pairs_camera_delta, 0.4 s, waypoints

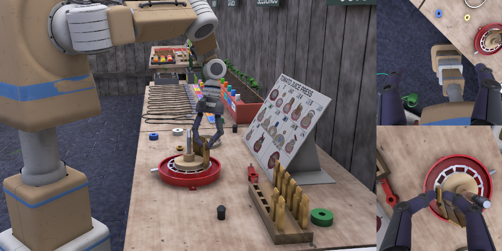R 56 57 1153, -12 99 3, -91 -12 40, 10, tips 0 -13 145, 0 13 146. L -261 -303 1306, 2 95 31, 76 19 -62, 126, tips 0 75 146, 0 -74 147. Base. Camera 533, -2 -95 -31

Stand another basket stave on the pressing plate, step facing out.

R: position x=+11 y=-39 z=-20 rotation rx=+1.3 ry=+9.8 rz=+0.3 grip=+6 thumb thumb_x=+0 thumb_y=-3 thumb_z=+0 index index_x=+0 index_y=+2 index_z=+0 | L: position x=+0 y=+0 z=+0 rotation rx=+0.0 ry=+0.0 rz=-0.1
